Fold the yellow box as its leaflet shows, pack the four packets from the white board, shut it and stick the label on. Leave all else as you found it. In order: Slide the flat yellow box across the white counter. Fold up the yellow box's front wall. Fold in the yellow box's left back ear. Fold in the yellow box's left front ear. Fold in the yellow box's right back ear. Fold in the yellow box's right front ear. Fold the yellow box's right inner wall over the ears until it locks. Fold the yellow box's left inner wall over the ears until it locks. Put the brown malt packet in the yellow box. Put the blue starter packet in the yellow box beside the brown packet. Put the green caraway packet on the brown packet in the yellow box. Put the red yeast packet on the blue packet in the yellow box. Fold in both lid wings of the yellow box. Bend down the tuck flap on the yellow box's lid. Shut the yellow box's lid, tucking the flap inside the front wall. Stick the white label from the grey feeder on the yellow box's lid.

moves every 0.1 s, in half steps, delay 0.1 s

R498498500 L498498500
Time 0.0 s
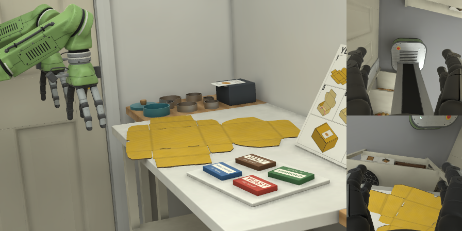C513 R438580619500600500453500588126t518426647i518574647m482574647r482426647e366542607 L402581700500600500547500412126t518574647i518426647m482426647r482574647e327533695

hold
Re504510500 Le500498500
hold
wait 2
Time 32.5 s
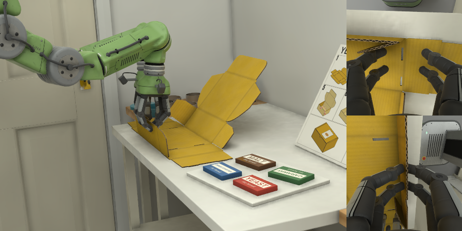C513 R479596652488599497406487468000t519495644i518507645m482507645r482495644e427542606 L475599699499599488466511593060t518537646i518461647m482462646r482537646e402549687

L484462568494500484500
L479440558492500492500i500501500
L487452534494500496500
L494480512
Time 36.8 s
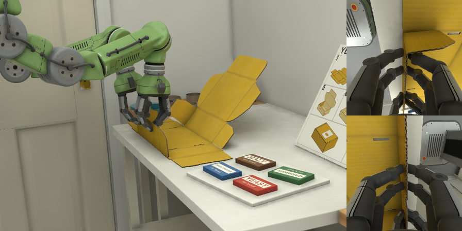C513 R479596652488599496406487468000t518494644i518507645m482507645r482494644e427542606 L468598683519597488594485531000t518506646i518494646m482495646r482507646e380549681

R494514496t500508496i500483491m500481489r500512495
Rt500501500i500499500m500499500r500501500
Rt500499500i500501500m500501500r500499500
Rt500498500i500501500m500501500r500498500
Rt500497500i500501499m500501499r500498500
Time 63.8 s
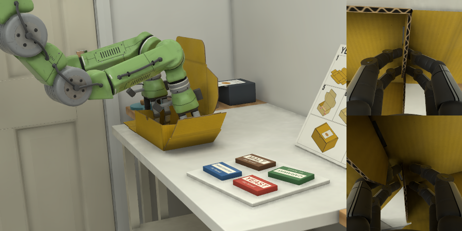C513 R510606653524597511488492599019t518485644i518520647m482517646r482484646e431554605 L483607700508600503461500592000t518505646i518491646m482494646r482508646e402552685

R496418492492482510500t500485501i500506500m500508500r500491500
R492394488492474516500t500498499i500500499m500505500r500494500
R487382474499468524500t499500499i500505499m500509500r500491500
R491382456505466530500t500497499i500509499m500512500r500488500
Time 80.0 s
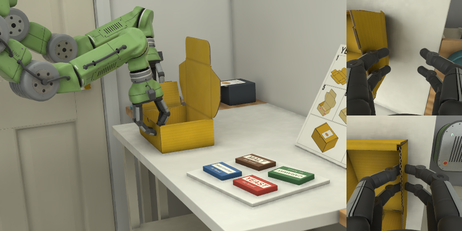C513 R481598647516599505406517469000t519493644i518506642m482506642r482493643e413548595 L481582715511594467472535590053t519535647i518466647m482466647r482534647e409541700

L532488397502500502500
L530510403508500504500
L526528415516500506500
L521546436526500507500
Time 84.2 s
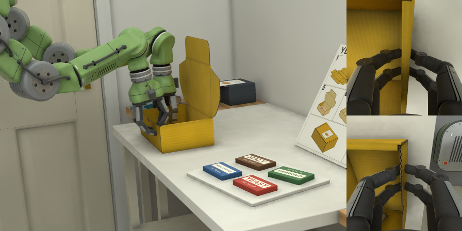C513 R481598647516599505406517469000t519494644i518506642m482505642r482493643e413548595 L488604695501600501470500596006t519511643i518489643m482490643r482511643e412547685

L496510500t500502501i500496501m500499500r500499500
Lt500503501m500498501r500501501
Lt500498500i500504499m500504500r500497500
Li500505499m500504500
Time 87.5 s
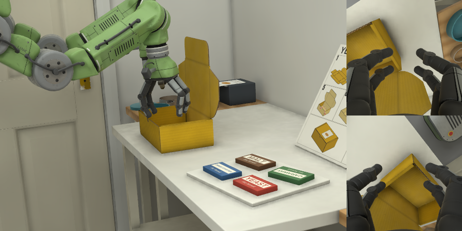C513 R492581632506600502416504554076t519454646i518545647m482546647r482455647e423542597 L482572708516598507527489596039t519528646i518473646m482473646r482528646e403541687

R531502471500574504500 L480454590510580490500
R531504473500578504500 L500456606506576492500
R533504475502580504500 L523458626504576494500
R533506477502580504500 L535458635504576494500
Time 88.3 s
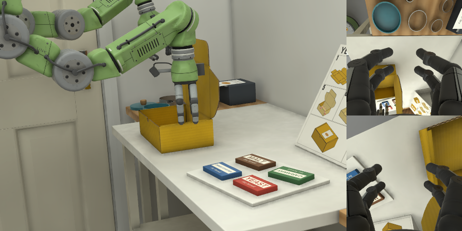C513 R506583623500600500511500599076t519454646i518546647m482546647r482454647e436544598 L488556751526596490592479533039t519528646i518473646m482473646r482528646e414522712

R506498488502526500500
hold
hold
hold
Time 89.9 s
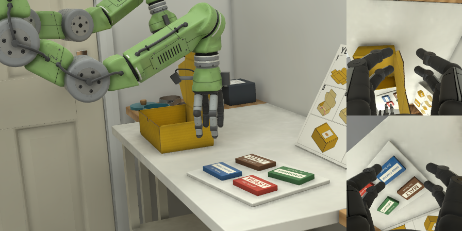C513 R517583591500600501522499597076t519454646i518546647m482546647r482454647e447544569 L498556720526596491592478532039t519528646i518473646m482473646r482528646e423523684

hold
hold
hold
hold
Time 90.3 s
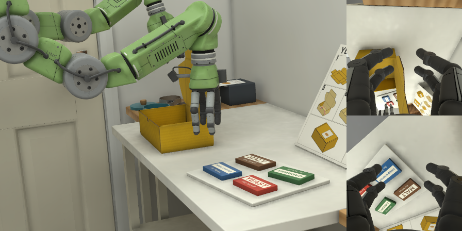C513 R516583594500600500522500598076t519454646i518546647m482546647r482454647e447544569 L497556724526596490592478533039t519528646i518473646m482473646r482528646e423523684

hold
hold
hold
hold
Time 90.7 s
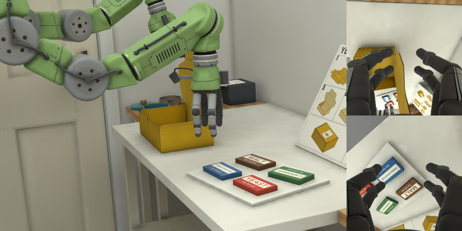C513 R517583592500600500522500597076t519454646i518546647m482546647r482454647e447544569 L498556722526596491592478532039t519528646i518473646m482473646r482528646e423523684

R532506497500530500500
R570516490500560500500
R596522486500578500500
R600524486500582498500
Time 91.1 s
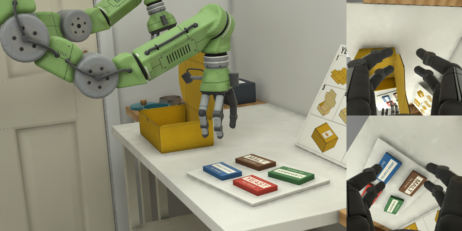C513 R529586592499600500554501584076t519454646i518546647m482546647r482454647e457543571 L497556722526596491592478533039t519528646i518473646m482473646r482528646e423523684

R586524488500574498500
R566526493500560498500
R536534495500536496500
R512540496502516496500
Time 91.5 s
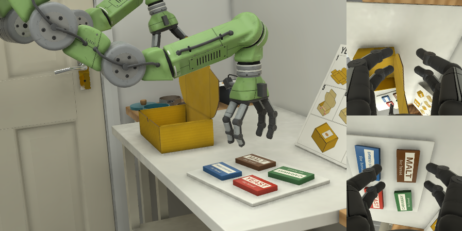C513 R543592590499600499584501554076t519454646i518546647m482546647r482454647e469538572 L498556722526596491592478532039t519528646i518473646m482473646r482528646e423523684

R500530496
hold
hold
hold
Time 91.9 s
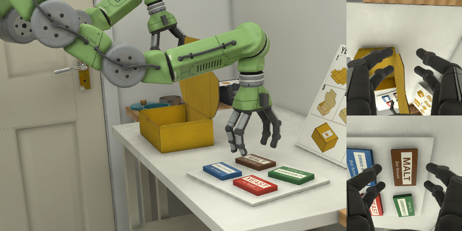C513 R544596590500600500585500553076t519454646i518546647m482546647r482454647e469539571 L497556722526596491592478532039t519528646i518473646m482473646r482528646e423523684

hold
hold
R496496496
hold
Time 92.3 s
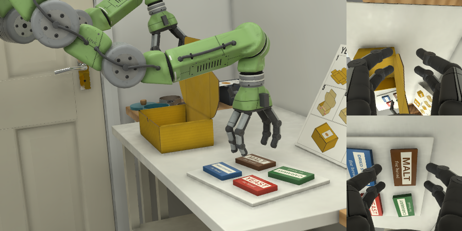C513 R544596590500600500585500553076t519454646i518546647m482546647r482454647e468539571 L497556722526596491592478532039t519528646i518473646m482473646r482528646e423523684

hold
hold
R500522498t500502500i500497500m500497500r500503500
R500544496498498500500t500506500i500491500m500491500r500509500
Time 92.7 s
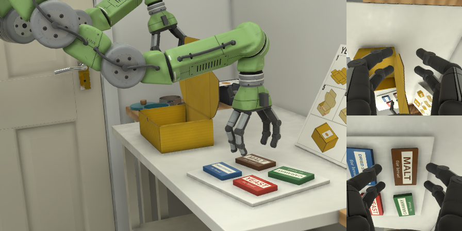C513 R544598590500600500585500553076t519454646i518546647m482546647r482455647e468539571 L497556722526596491592478532039t519528646i518473646m482473646r482528646e423523684

R500548496t500505500i500495500m500495500r500504500
R500534498500500500500t500504500i500495500m500495500r500505500
R498518498t500501500i500501500m500501500r500499500
hold
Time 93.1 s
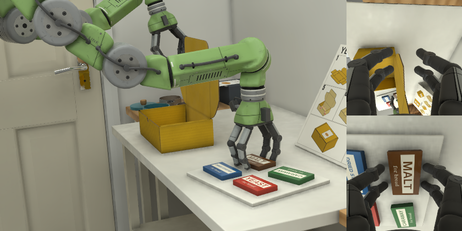C513 R544605589500600500585500553064t519459646i518539646m482539646r482461647e469539571 L498556722526596491592478532039t519528646i518473646m482473646r482528646e423523684

hold
Rt500503500i500497500m500497500r500503500
Rt500505500i500495500m500495500r500505500
Rt500505500
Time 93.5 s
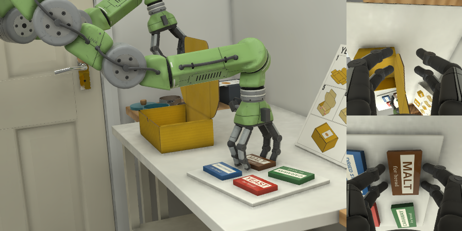C513 R544605589500600500585500553061t519462646i518539646m482538646r482461647e469539571 L497556722526596491592478532039t519528646i518473646m482473646r482528646e423523684

Rt500505500i500495500m500495500r500505500
R496502498t500505500i500495500m500495500r500505500
Rt500505500i500495500m500495500r500505500
Rt500499500i500500501m500500501r500505500
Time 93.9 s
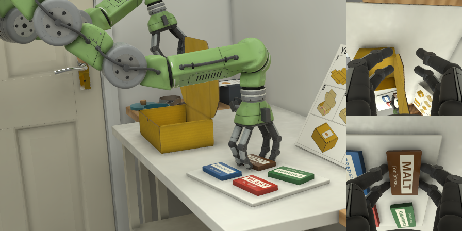C513 R544605589500600500585500553052t519467647i518535646m482535647r482466647e469539571 L497556722526596491592478532039t519528646i518473646m482473646r482528646e423523684

Rt500501500i500498500m500498500r500502500
Rt500505499i500492499m500492499r500506499
Rt500510498i500487497m500487497r500512497
Rt500510498i500485497m500485497r500515497
Rr500514497
Ri500487498
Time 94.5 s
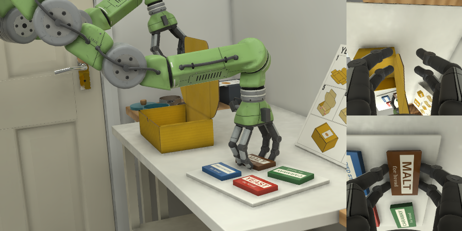C513 R544605589500600500585500553050t519468646i518533646m482533646r482467646e469539571 L497556722526596491592478532039t519528646i518473646m482473646r482528646e423523684

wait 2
R496474498
R494446500500498500500
R478432512500488500500
R451438527500474500500
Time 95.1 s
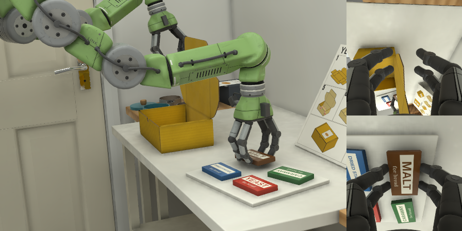C513 R544599590500600500584500554050t519468646i518533646m482533646r482467646e467540571 L498556722526596491592478532039t519528646i518473646m482473646r482528646e423523684

R411440556500452500500
R380444583500432502500
R362454603498420502500
R365462617500418502500
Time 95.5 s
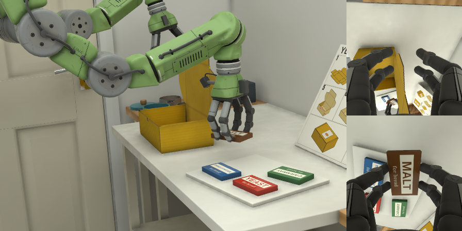C513 R524587603501600500558500582050t519468646i518533646m482533646r482467646e452545576 L497556722526596491592478532039t519528646i518473646m482473646r482528646e423523684

R387478629500428502500
R411490638500440504500
R432498658500446504500
R444500673500448502500
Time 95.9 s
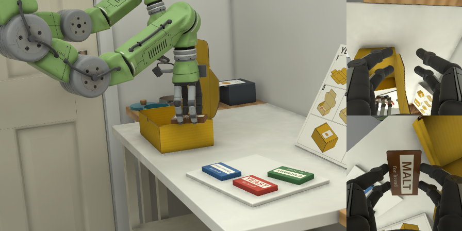C513 R503583630501600499512501599050t519468646i518533646m482533646r482467646e446544587 L497556722526596491592478532039t519528646i518473646m482473646r482528646e423523684

R452500679502450502500
R458500671502456500500
R467498639504466500500
R476504599504476500500
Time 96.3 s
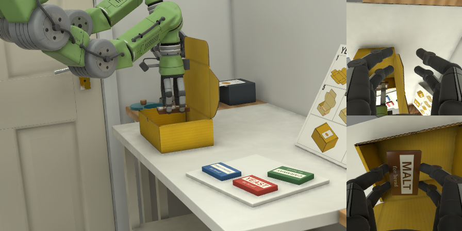C513 R494584666500600498479502598050t519468646i518533646m482533646r482467646e449533608 L498556723526596491592478532039t519528646i518473646m482473646r482528646e423523684

R487532550504486500500
R496562514
R498588498
R500594496
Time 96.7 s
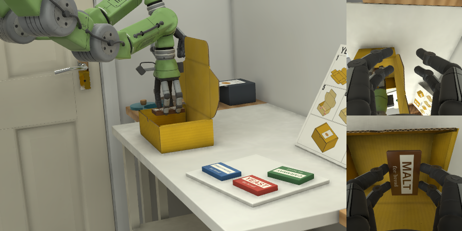C513 R492593676500600498471501596050t519468646i518533646m482533646r482467646e449531612 L497556722526596491592478532039t519528646i518473646m482473646r482528646e423523684

R498576498
R498548500
R498522498
hold
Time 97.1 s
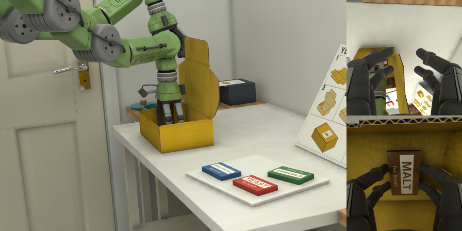C513 R492607677500600499471501596050t519468646i518533646m482533646r482467646e450530613 L497556722526596491592478532039t519528646i518473646m482473646r482528646e423523684

hold
hold
Rt500507498i500490498m500490498r500510498
Rt500502500i500497500m500497500r500503500
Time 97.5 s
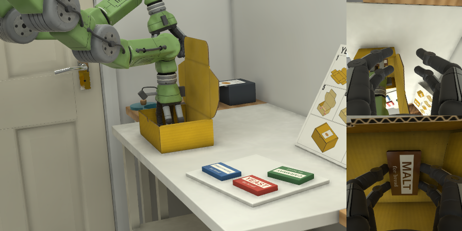C513 R492607676500600500471500596050t519467646i518533646m482533646r482467646e449531613 L497556722526596491592478532039t519528646i518473646m482473646r482528646e423523684

Rt500499500i500501500m500501500r500499500
Rt500499500i500501500m500501500r500499500
Rt500498500i500502500m500502500r500498500
Rt500498500i500503500m500502500r500498500
Rt500495500i500506500m500506500r500495500
Ri500506500m500506500r500494500
Ri500506500m500507500r500494500
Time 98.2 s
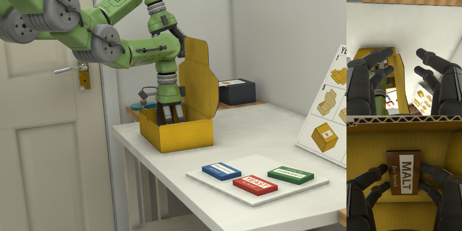C513 R492607676500600500471500596059t519462647i518537646m482537646r482463646e449531613 L497556722526596491592478532039t519528646i518473646m482473646r482528646e423523684

Ri500505501
R498494496i500504501m500504501r500496501
R498456496i500504501m500503501
R498412498t500497500i500504500r500498500
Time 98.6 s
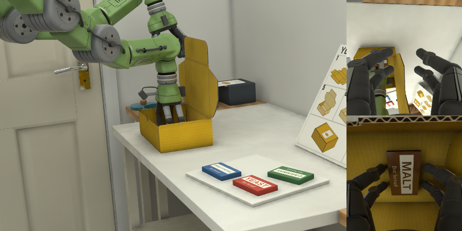C513 R492606676500600499471500596066t519460647i518542647m482543646r482458647e449531612 L497556722526596491592478532039t519528646i518473646m482473646r482528646e423523684

R498386498t500493500i500504500m500504500r500496500
R498392492m500503500
R505428466500508500500
R516468430500518500500r500499500
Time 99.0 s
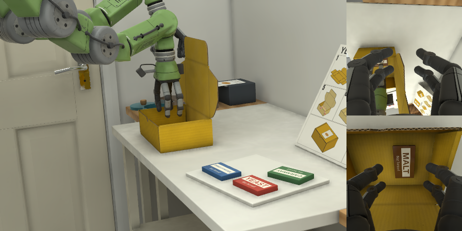C513 R492585676500600500471500596076t519454647i518546647m482546647r482454647e448532610 L497556722526596491592478532039t519528646i518473646m482473646r482528646e423523684

R529492379498532502500
R538494341498542502500
R546496313498552500500
R550496307498558500500
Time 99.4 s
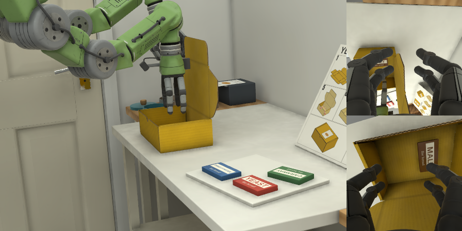C513 R498583650500600500495500600077t519454647i518546647m482546647r482454647e447543592 L498556722526596490592478532039t519528646i518473646m482473646r482528646e423523684

R550500315498562502500
R552504325498568502500
R558512323498582500500
R564520321498594500500
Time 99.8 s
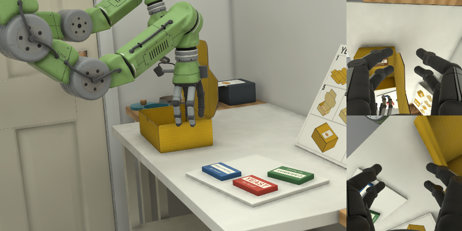C513 R509583612500600501541499591077t519454647i518546647m482546647r482454647e446548574 L497556722526596491592478532039t519528646i518473646m482473646r482528646e423523684

R560530333496594500500
R551536357496584500500
R532546407498556498500
R515550454498528498500
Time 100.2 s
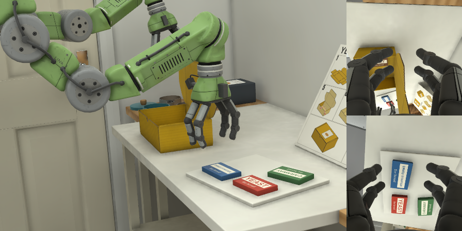C513 R521590580499600500586501550077t519454647i518546647m482546647r482454647e449551565 L498556722526596491592478532039t519528646i518473646m482473646r482528646e423523684

R502534486
R498510496
hold
hold
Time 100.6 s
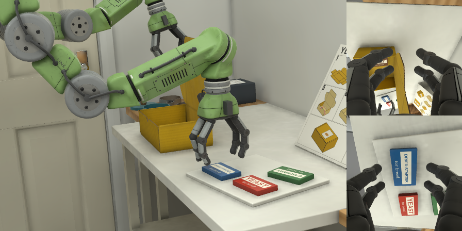C513 R522596577500600500590500544077t519454647i518546647m482546647r482454647e448553564 L497556722526596491592478532039t519528646i518473646m482473646r482528646e423523684

R500522498t500503500i500498500m500498500r500502500
R500544496502498500500i500496500m500496500r500504500
R498546496t500507499i500490499m500490499r500510499
R498532498t500503500i500497500m500496500r500503500
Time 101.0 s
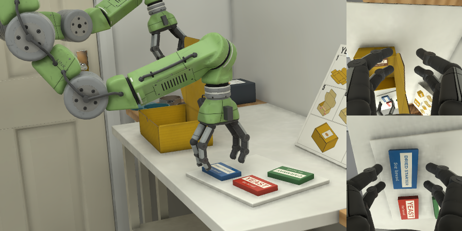C513 R522602577500600500589500545072t519456647i518544647m482544647r482456647e447554564 L497556722526596491592478532039t519528646i518473646m482473646r482528646e423523684

R498516498t500504500i500496500m500496500r500504500
R498504500t500500501i500501500m500502500r500499500
Ri500501500r500499500
Rt500503500i500497500m500497500r500503500
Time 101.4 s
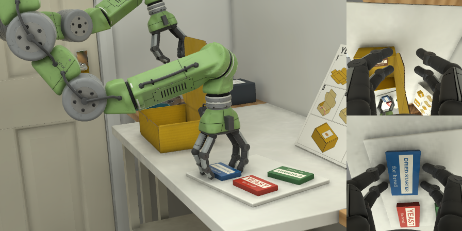C513 R522605577500600500589500545064t519460647i518540647m482540646r482460646e447554563 L497556722526596491592478532039t519528646i518473646m482473646r482528646e423523684

Rt500505500i500495500m500495500r500505500
Rt500505500
Rt500505500i500495500m500495500r500505500
Rt500505500i500495500m500495500r500505500
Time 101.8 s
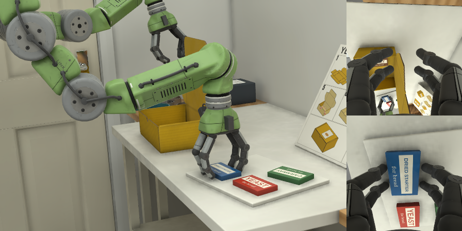C513 R522605577500600500589500545056t519464647i518537646m482536646r482463646e447554563 L497556722526596491592478532039t519528646i518473646m482473646r482528646e423523684

Rt500505500i500495500m500495500r500505500
Rt500500499i500499500m500500501r500505500
Rt500502499i500497500m500497500r500502500
Rt500506499i500492499m500492499r500507499
Rt500510498i500486497m500486497r500512498
Rt500511498i500485497m500485497r500513497
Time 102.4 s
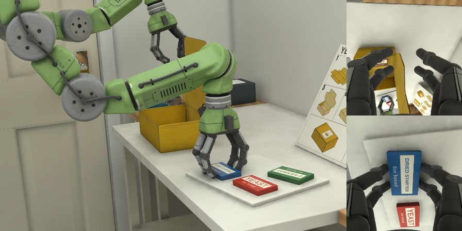C513 R522605577500600500589500545050t519468646i518533646m482533646r482467646e447554563 L497556722526596491592478532039t519528646i518473646m482473646r482528646e423523684

hold
hold
R496474498
R496448500500498500500
R492434518500488500500
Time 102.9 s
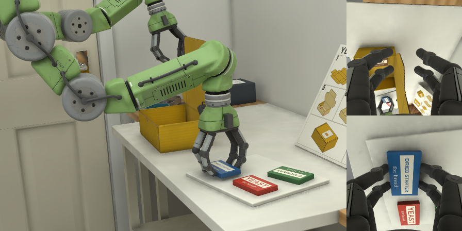C513 R522600577500600500589500545049t519468646i518533646m482533646r482467646e447554564 L498556722526596491592478532039t519528646i518473646m482473646r482528646e423523684

R481438542500476500500
R466442583500454500500
R453446623500432500500
R443452651500418500500
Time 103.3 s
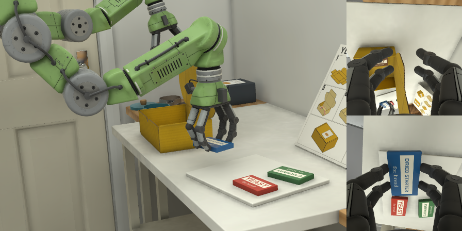C513 R517590589501600500575499566049t519468646i518533646m482533646r482467646e447552567 L498556722526596491592478532039t519528646i518473646m482473646r482528646e423523684

R440462661500416502500
R444476661500420502500
R452488657500424502500
R456496663502424500500
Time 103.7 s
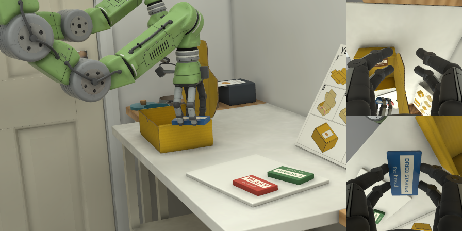C513 R505583627500600499520501598049t519468646i518533646m482533646r482467646e446546583 L497556722526596491592478532039t519528646i518473646m482473646r482528646e423523684

R460500667502426500500
R467502643502440500500
R476508603504456500500
R487536554504476500500
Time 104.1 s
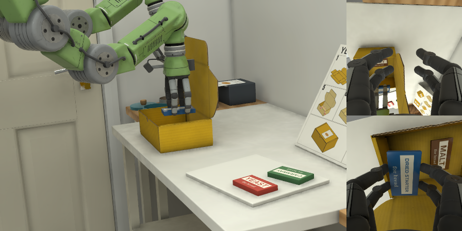C513 R498584656500600499476501597049t519468646i518533646m482533646r482467646e449539599 L497556723526596491592478532039t519528646i518473646m482473646r482528646e423523684

R496570516
R502590496
R502592494
R502572496
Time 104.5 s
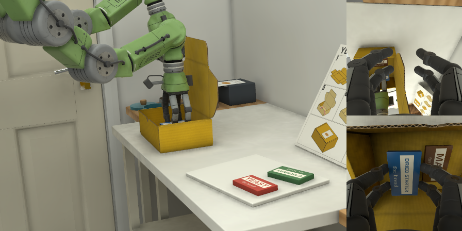C513 R498600659500600499472501596049t519468646i518533646m482533646r482467646e448542600 L497556722526596491592478532039t519528646i518473646m482473646r482528646e423523684

R500548498
R500522498
R500506496
hold
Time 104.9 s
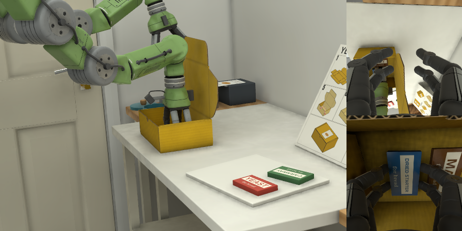C513 R498607659500600500472500596049t519468646i518533646m482533646r482467646e448542599 L497556722526596491592478532039t519528646i518473646m482473646r482528646e423523684

hold
hold
hold
R500500496
hold
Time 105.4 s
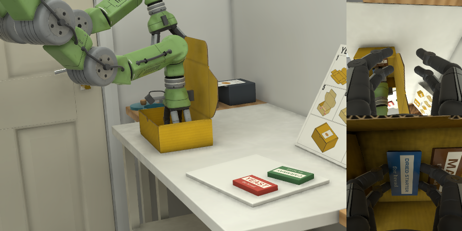C513 R498607659500600500472500596049t519468646i518533646m482533646r482467646e448542599 L497556722526596491592478532039t519528646i518473646m482473646r482528646e423523684

R500500496
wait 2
Rt500505499i500493499m500493499r500506499
Rt500499500i500499500m500499500r500501500
Ri500501500m500501500r500499500
Rt500499500i500502500m500502500r500499500
Rt500499500i500502500m500502500r500498500
Rt500498500i500503500m500503500r500498500
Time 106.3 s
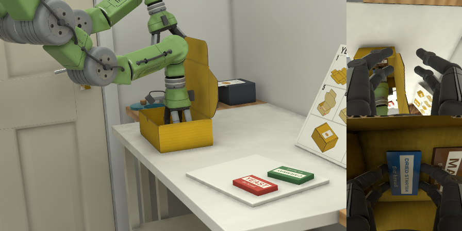C513 R498607658500600500473500596054t519465647i518535646m482535646r482465646e448542599 L497556722526596491592478532039t519528646i518473646m482473646r482528646e423523684

Rt500494500i500506500m500506500r500494500
Rt500495500i500507500m500507500r500494500
Rt500497500i500507501m500507501r500494501
Ri500506501r500495501
R498476498
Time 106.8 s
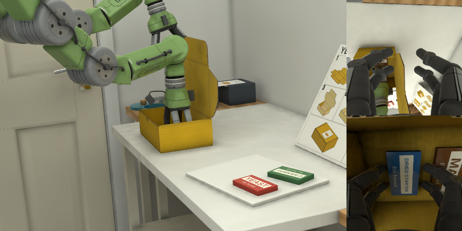C513 R498607658500600500473500596065t519460647i518541647m482541647r482459647e448542599 L497556722526596491592478532039t519528646i518473646m482473646r482528646e423523684

R498436498m500502500
R500400498t500494500i500505500m500505500r500495500
R498386496t500493500i500503500m500504500r500497500
R501406474500508500500
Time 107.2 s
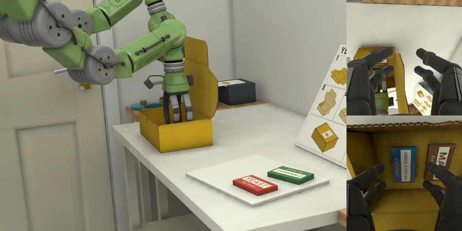C513 R498590658501600500472500596075t519456647i518547647m482546647r482454647e448541600 L497556722526596491592478532039t519528646i518473646m482473646r482528646e423523684

R507448434500522502500
R517484382498542502500
R532496337498558502500
R548498323500562500500
